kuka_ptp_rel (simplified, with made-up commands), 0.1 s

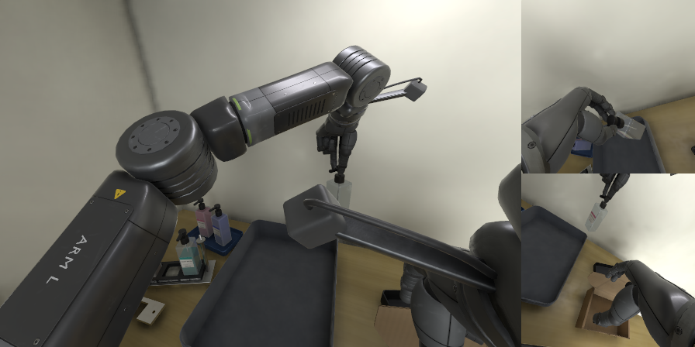R joints 143 24 -82 126 -79 99 -71, 334 -38 1058, 0 1 -100, 99 -13 0, 75, tips 15 2 125, 24 91 125, 6 91 126, -10 40 66, -21 39 60. L joints 132 8 -100 55 86 -87 62, 655 69 1102, 0 1 -100, -95 -31 0, 13, tips 15 -30 124, 24 -60 125, 6 -56 126, -10 -43 56, -22 -42 51. Torso joints 176. Base. Head 25 14. Camera 170 40 1293, 82 42 -40, 42 -90 -7

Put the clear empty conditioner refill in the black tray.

R: GRIP(75.0)
L: PTP_REL {A1 -0.17, A2 0.74, A3 0.22, A4 1.92, A5 1.42, A6 2.43, A7 -3.38}
L: GRIP(0.6)
